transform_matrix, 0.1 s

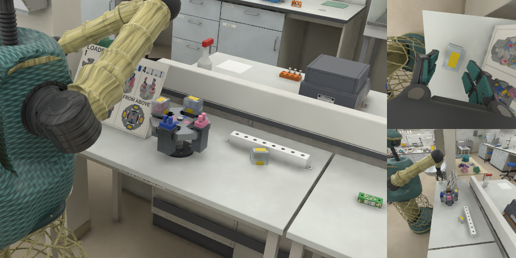R 393 322 92, 0 0 -100, 100 0 0, 65. Base. Camera -518 -1110 881, 68 56 -46, 66 -74 7
matrix: 0.002 1.000 0.002 0.393 1.000 -0.002 -0.002 0.322 -0.002 0.002 -1.000 0.092; gripper: 0.065
base: 0.000 0.000 0.000

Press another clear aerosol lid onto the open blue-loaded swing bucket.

matrix: 0.002 1.000 0.004 0.393 1.000 -0.002 0.004 0.325 0.004 0.004 -1.000 0.091
